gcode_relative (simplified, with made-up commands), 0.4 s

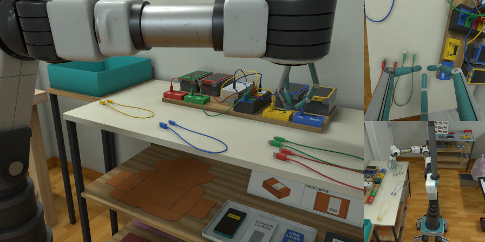R 599 -486 111, 24 5 -97, 91 -36 21, 17, tips 0 -16 199, 13 8 198, -13 7 198. Base. Camera -305 -700 403, 78 51 -36, 55 -84 0

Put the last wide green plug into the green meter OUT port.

G91 G1 X-49.7 Y4.8 Z-26.9 A-0.5 B9.3 C-26.3 S25.5
M100 (thumb) 0.0 -3.0 0.9
M100 (index) 3.0 1.3 1.4
M100 (middle) -3.8 2.2 1.4
